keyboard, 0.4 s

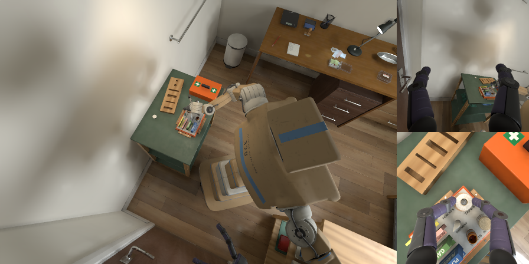R -19 1184 642, -19 85 49, 93 0 36, 29, tips 0 -21 146, 0 25 147. L 60 730 -146, -80 7 60, 54 -37 76, 126, tips 0 75 146, 0 -74 147. Base. Camera 2075, 3 94 35, 100 -4 0

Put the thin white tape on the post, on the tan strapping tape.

R> a2 f2 x15 index 0 1 0
